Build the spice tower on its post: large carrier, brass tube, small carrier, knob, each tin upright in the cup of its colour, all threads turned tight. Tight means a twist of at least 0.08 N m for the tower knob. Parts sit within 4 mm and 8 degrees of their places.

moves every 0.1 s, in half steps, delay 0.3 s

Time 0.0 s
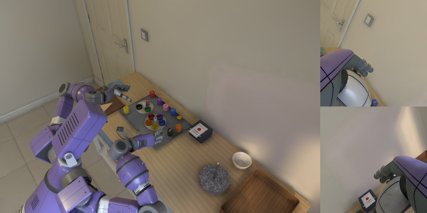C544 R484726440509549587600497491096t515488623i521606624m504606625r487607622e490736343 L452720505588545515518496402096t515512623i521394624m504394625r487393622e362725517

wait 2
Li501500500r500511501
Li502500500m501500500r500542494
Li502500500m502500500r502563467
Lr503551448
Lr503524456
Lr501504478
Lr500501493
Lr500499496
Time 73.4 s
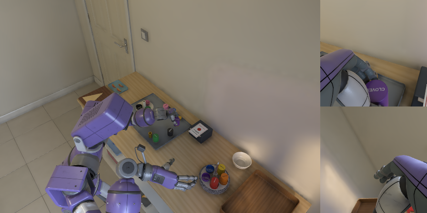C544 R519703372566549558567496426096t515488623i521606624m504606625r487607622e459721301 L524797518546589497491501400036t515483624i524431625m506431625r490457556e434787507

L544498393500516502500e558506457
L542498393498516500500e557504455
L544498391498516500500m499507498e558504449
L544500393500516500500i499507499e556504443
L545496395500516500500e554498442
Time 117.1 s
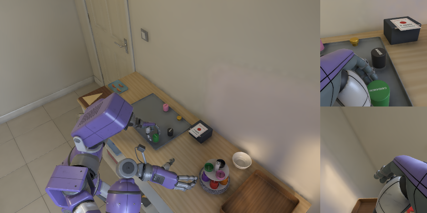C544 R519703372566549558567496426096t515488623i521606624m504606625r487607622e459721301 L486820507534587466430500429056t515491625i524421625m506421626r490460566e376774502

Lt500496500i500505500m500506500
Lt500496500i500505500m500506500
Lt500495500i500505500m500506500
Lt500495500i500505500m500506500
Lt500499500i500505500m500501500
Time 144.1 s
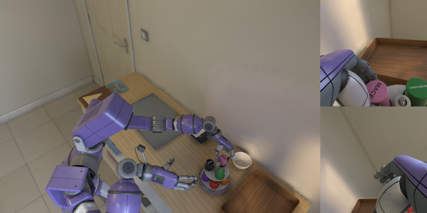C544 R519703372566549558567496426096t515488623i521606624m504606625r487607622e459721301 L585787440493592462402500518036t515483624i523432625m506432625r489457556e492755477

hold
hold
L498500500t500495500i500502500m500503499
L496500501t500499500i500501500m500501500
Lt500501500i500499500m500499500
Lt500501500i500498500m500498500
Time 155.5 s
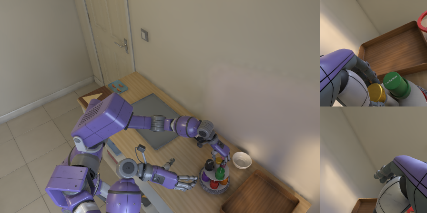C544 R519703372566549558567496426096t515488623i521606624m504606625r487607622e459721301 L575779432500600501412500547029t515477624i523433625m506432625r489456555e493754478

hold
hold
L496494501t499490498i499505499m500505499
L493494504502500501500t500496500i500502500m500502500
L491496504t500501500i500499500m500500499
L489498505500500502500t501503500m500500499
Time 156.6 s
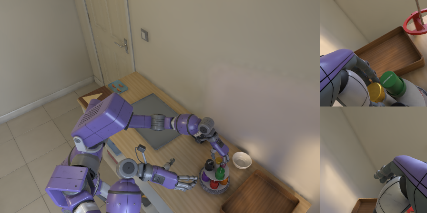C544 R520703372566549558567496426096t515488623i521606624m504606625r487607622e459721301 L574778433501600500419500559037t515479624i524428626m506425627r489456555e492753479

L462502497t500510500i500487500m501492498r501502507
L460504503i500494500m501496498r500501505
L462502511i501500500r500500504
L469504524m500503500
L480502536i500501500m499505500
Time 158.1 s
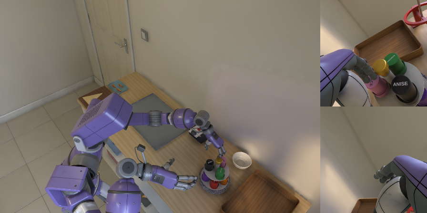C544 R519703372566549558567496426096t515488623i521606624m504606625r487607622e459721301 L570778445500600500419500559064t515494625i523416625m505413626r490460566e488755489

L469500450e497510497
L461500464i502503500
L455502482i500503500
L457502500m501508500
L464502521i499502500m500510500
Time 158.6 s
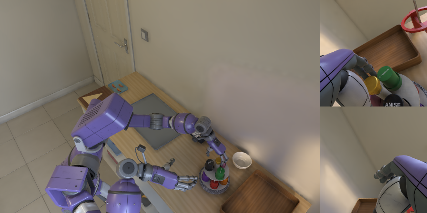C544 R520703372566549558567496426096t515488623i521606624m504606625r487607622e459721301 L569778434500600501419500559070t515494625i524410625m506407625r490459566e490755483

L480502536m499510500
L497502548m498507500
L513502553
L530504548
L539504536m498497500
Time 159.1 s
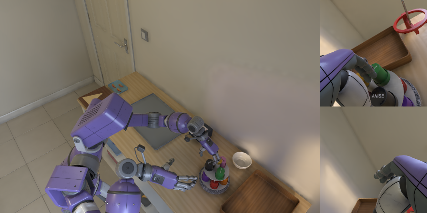C544 R519703372566549558567496426096t515488623i521606624m504606625r487607622e459721301 L561778438501600500420500560063t515494624i524413625m508418625r490459566e485759491

L543502516m499497500
L543502500i500496500m500496500
L536502479i500494500
L522502464i501493500
L505500452
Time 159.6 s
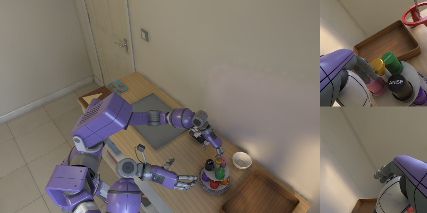C544 R519703373566549558567496426096t515488623i521606624m504606625r487607622e459721301 L569779446500600500419500559062t515494625i523417625m506415625r490459566e488755489

L487500447i502496500
L469500450i502501500
L460500462i502504500
L454502478i501504500
L454502499i500503500m501508500
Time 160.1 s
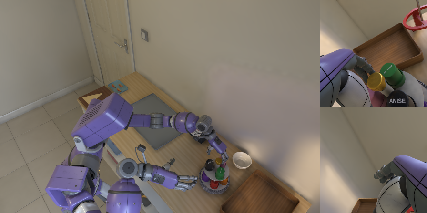C544 R520703372566549558567496426096t515488623i521606624m504606625r487607622e459721301 L571779436500600500419500559069t515493625i524407625m505412625r490459566e491755484

L464502521i499502500m500510500
L478500536m499510500
L497502548m499508499
L515502552m498504499
L530504548m498499500
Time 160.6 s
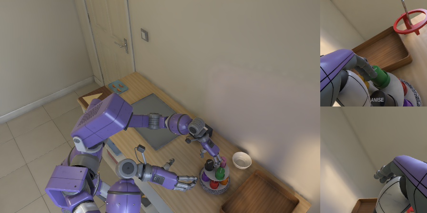C544 R519703372566549558567496426096t515488623i521606624m504606625r487607622e459721301 L561779435500600500420500560065t515494624i524413625m508414625r490459566e486760489

L539504536m498497501
L543502518m499496501
L543502500i500496500m500496500
L534500479i500495500
L522500462i500494500m501498500
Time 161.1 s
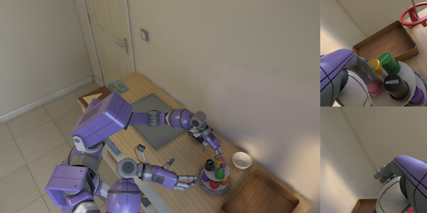C544 R519703372566549558567496426096t515488623i521606624m504606625r487607622e459721301 L567779446500600500419500559062t515494625i524417625m506416625r490459566e487757491

L504498450i501494500
L491500445
L497500445i505494500
L510502456500500502500
L516498480500488500500i502502500
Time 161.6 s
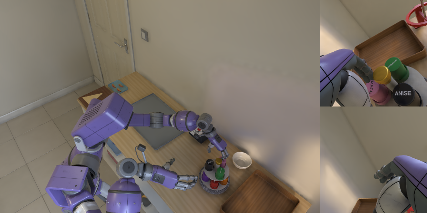C544 R520703373566549558568496426096t515488623i521606624m504606625r487607622e459721301 L573779441500600501418500558065t515493625i519414625m506413625r490459566e490754485

L509500494500476500500i500503500
L502502500500468498500i499503500
L498500499500466498500
L498500499500464500500e499504502
L500498498500466500500i500501500
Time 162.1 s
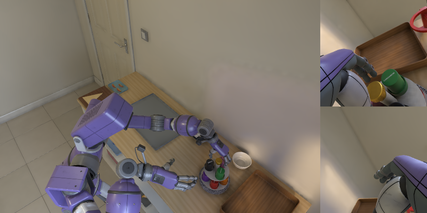C544 R519703372566549558567496426096t515488623i521606624m504606625r487607622e459721301 L574779433500600501413499549067t515494625i525411625m507413625r490459566e492754479

L502500500500466500500
L500500498500466500500
L500500498500466500500
L500500498500464500500
L500500498500464500500
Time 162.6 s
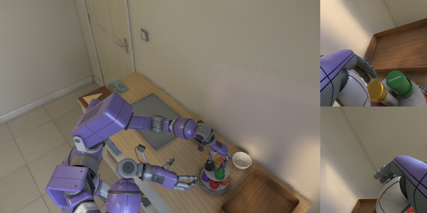C544 R519703372566549558567496426096t515488623i521606624m504606625r487607622e459721301 L574779433500600500402500520066t515494625i524413625m507413625r490459566e492755478

L500500498500468500500
L500500498500480500500
hold
L500500500
hold
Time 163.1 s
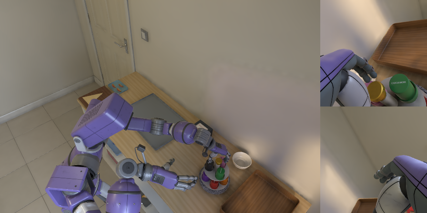C544 R519703372566549558567496426096t515488623i521606624m504606625r487607622e459721301 L574779432500600500400500490066t515494625i524413625m507413625r490459566e493756474

L502500500502498500500t500498500i500504500m500503500
L504502501502484500500t500496500i500506500m500505500
L506504501500470500500t500496500m500505500
L506504501500462500500t500496500i500505500m500505500
L506502501500460500500t500496500i500505500m500505500
L504502501500460500500t500496500i500505500m500505500
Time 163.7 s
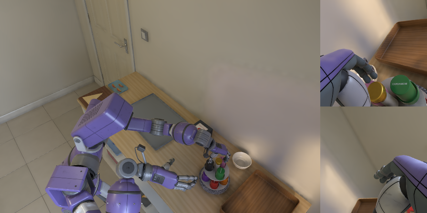C544 R519703372566549558567496426096t515488623i521606624m504606625r487607622e459721301 L575779433500600500402500482059t515491625i524417625m507416625r490459566e493755471

L502500501500460500500t500496500i500505500m500505500
L500500500500460500500t500496500i500505500m500505500
L500500500500462500500t500496500i500505500m500505500
L500500500502476500500t500496500i500505500m500505500
Lt500495500i500504500m500505500
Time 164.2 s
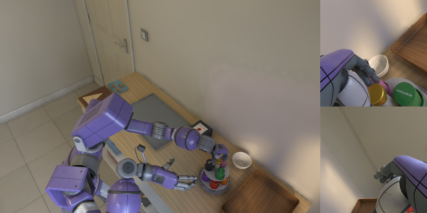C544 R519703372566549558567496426096t515488623i521606624m504606625r487607622e459721301 L576780433500600500412499452048t515486625i524424625m506423625r490459566e495753464

Lt499495500i500504500m500505500
L500500500500502500500t499495500i500505500m500505500
L500500500500516500500t499500500m500505500
L502502500500532500500i499500500m500505500
L500502500500540500500t500495499i499502499m500501499e495510540
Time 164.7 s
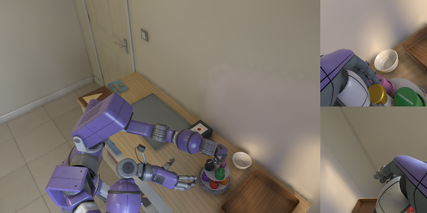C544 R519703372566549558567496426096t515488623i521606624m504606625r487607622e459721301 L576780433500600500422500437033t515480625i524431625m506432625r490459566e496751459

L500500498498542500500t501487498i499504499m500502499r500500498
L500500498498540500500t501485497i500505499m500503498r500500497
L502500500500540500500t500488498i500506499
L502500500500542500500t499487497i500507498m500505498r500500497
L501500498500542500500t498485497i499508498m500506498r500500497
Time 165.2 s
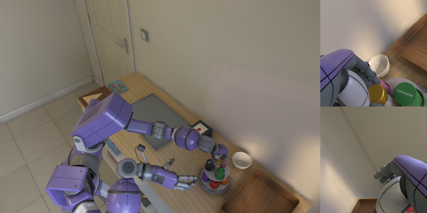C544 R519703372566549558567496426096t515488623i521606624m504606625r487607622e459721301 L576780433500600500409500458030t515478624i523433625m506434625r490459565e495753466

L502500500500542500500t497483496i499508498
L500500498498540500500r500500497
L500500498498540500500t496483496
L500500498500538500500r500499497
L500500498500526500500t494484496
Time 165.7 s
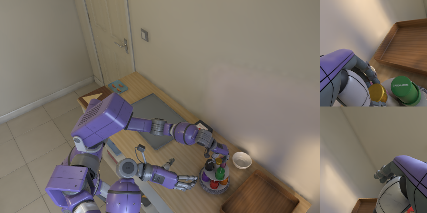C544 R519703372566549558567496426096t515488623i521606624m504606625r487607622e459721301 L576780433500600501400500497028t519477625i524433625m506435625r490459560e493755474

hold
Lt492485496r499499499
hold
L500500500t493489497i499506498m500504498r500499499
Lt498496499i500502499m500502499r501500500
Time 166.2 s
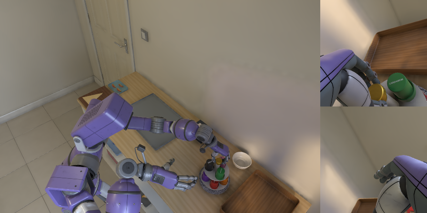C544 R519703372566549558567496426096t515488623i521606624m504606625r487607622e459721301 L576780432500600500402500518028t520477625i524433625m506435625r490458557e492755476

L500498500t500501500i500499500m500499500r501501501
L500496500t500501500i500499500m500499500
L500492500t500502500i500498500m500498500
L498470500t500502500i500498500m500498500
L493446506498498500500t499505500i500494500m500493500r500500501
L474440521492488500500t497510500i500489500m501487500r500501505
L451448536484478500500t496511500i500487500m501486500r500501506
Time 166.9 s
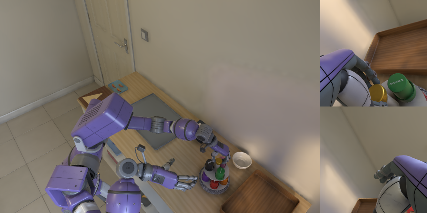C544 R519703372566549558567496426096t515488623i521606624m504606625r487607622e459721301 L576779432500600500402500519032t520479625i524431625m505432625r490459557e493755476

L435464548477472499500t496507500m501490500r500501506e469524567
L434476549475470500500i500495500
L432482549476470502500r500500503
L433486547478472501500
L438486544480474501500
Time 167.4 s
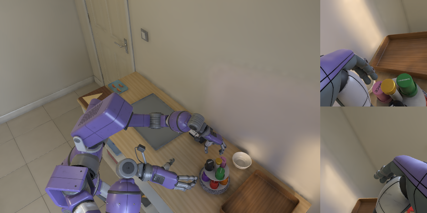C544 R519703372566549558568496426096t515488623i521606624m504606625r487607622e459721301 L566766439502599488400502503058t516490625i524417625m506417625r491460564e490755485

L447488537482476500500
L458490531484480502500
L469494524488486503500
L482498512494492501500
hold
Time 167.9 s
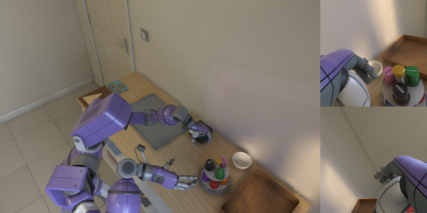C544 R519703372566549558568496426096t515488623i521606624m504606625r487607622e459721301 L550762450508595470402501478060t515491625i524416625m506416625r491460566e478763499

hold
L500500500
L503500497t500497500i500503500m500502501
L523504484507498502500i500502500m500501500
L547510466515496505500t500491499i500504500m500504500r499500498
L574516447524494507500t500499500i500501500m500501500r499500500
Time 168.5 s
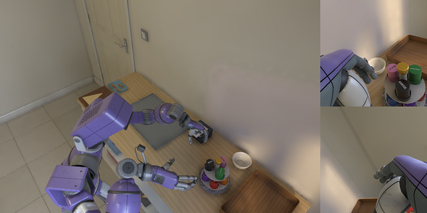C544 R519703372566549558567496426096t515488623i521606624m504606625r487607622e459721301 L547761452508594467403500475059t515491625i524416625m506416625r491460566e476764501

L589520435529494510500t500494500i500504500m500504500r500500499
L593522433531492509500t500502500i500501500m500501500r500500501
L588526438530492507500
L570540450526494504500i500499500
L546554468517496502500
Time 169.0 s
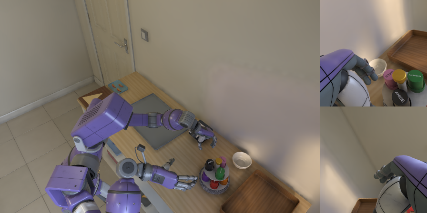C544 R519703372566549558567496426096t515488623i521606624m504606625r487607622e459721301 L561765443504598482404498471051t515485624i524420625m506419625r490460565e488758487

L523560484
L507552496
L500532500
hold
hold
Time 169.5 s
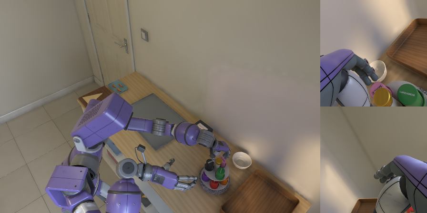C544 R519703372566549558567496426096t515488623i521606624m504606625r487607622e459721301 L576775433499600500406499467051t515486624i524420625m506420625r490460566e495751468

L500502500
hold
hold
Lt500495500i500505500m500505500
L500502500
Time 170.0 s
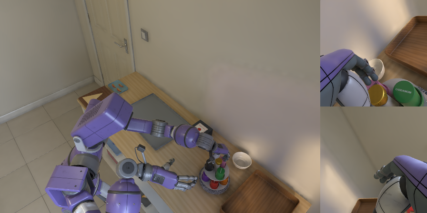C544 R519703372566549558567496426096t515488623i521606624m504606625r487607622e459721301 L576779433500600500406500467051t515486624i524420625m506420625r490460566e494753468

L500504500t500495500i500505500m500505500
Lt500496500i500505500m500505500
L500502500t500496500i500505500m500505500
Li500505500m500505500
Lt500496500i500505500m500505500
Lt500501500i500505500m500505500
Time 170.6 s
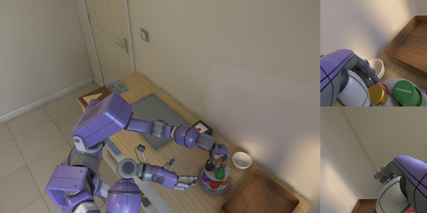C544 R519703372566549558567496426096t515488623i521606624m504606625r487607622e459721301 L576780433500600500406500467038t515480624i524427625m506427625r490460566e494754468

Li500505500m500505500
Lt500499500i499500500m499500500
Lt500492499i499502499m500502499r500500499
Lt501486498i499505499m500504498r500500497
Lt501483496i499508498m500507497
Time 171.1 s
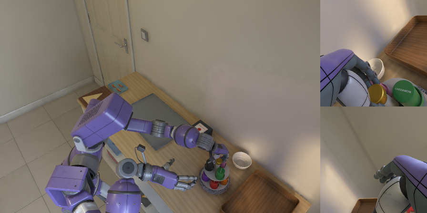C544 R519703372566549558567496426096t515488623i521606624m504606625r487607622e459721301 L576780433500600500406500467032t515480624i524433626m506434625r490460566e494754468

Lt501485497r500500497
L500500500500502500500t501484496i499509497m500509497r500500497
L500500500500516500500i499509498
L500500500500532500500m500508498r500500497
L500500500500540500500r500499497e495500532
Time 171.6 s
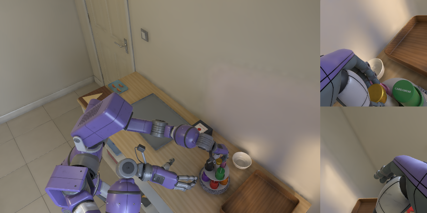C544 R519703372566549558567496426096t515488623i521606624m504606625r487607622e459721301 L576780433500600500406500467029t515477624i523433625m506434625r490460563e494754468

L500500498500542500500t498484497
L501500498500542500500t495484496i499510497r500499498
L501502498500540500500t492485496m500506498r500499498
L500502498500526500500
L499500496498512500500
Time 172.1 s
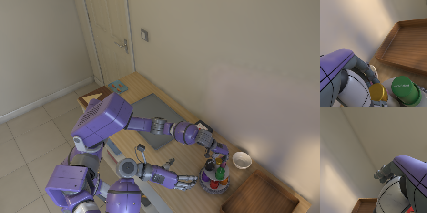C544 R519703372566549558568496426096t515488623i521606624m504606625r487607622e459721301 L576780433500600500400500491028t521477624i523433626m506435625r490459558e493754474

Lt490484496m501504498r500499499
hold
Lt493488497i500507498m500504498
Lt499496500i500502500m500502500
L500498500t502501500i500499500m500501500r500501501
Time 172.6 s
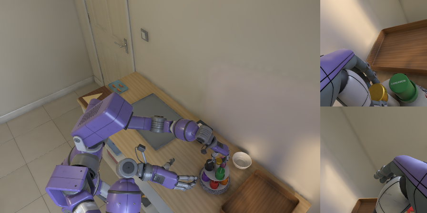C544 R519703372566549558567496426096t515488623i521606624m504606625r487607622e459721301 L576780433500600500400500510028t519477624i523433625m506435625r490457556e493754476

L500496500t502501500i499498500m500499500
L500492500t501502500i499498500
L498472500t500502500i500497500m500498500
L495452503500498500500t499505500i500494500m500493500r500500501
L476440518492492500500t497510500i500489500m500485500r500501505
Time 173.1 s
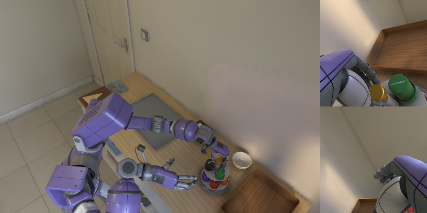C544 R519703372566549558567496426096t515488623i521606624m504606625r487607622e459721301 L576780432500600500401500510032t520479625i523432625m505433625r490458557e493754476

L455446535484484500500t497511500i500487500m500484500r500501505
L437460548479478499500t497507500m501490500r500501506
L430474552477474497500t498503500r500501505
L430482552475474500500e457532570
L432484549475476500500t499500500e456526566
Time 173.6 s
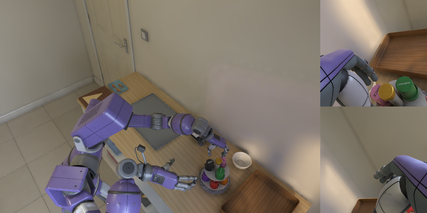C544 R519703372566549558568496426096t515488623i521606624m504606625r487607622e459721301 L568767438501600491400501501058t517490625i523417625m506417625r490459562e490754484

L438486544480478501500r500500501
L447488537482482500500
L456492531484484500500
L467494524488488501500
L482496512494494501500
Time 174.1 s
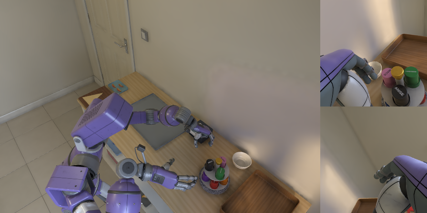C544 R519703372566549558568496426096t515488623i521606624m504606625r487607622e459721301 L553763448506596474402501482060t516491625i523416625m506416625r490460566e482760497

hold
hold
L500500500
hold
hold
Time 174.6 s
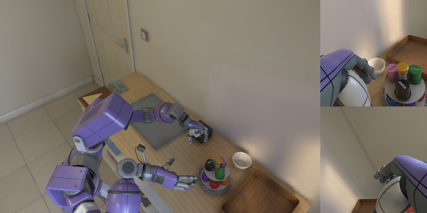C544 R519703372566549558567496426096t515488623i521606624m504606625r487607622e459721301 L547761452508594467403500475060t516491625i523416625m506416625r490460566e476763503

hold
hold
hold
hold
hold
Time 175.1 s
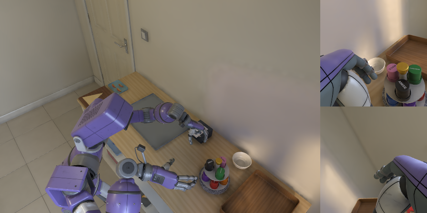C544 R519703372566549558567496426096t515488623i521606624m504606625r487607622e459721301 L547761452508594467403500475060t516491625i523416625m506416625r490460566e476762503

hold
hold
hold
hold
hold
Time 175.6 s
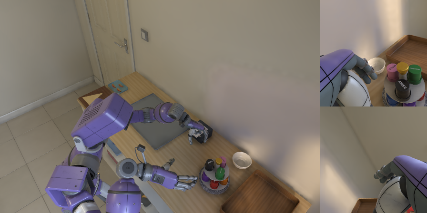C544 R519703372566549558567496426096t515488623i521606624m504606625r487607622e459721301 L547761452508594467403500475060t516491625i523416625m506416625r490460566e476762503

done
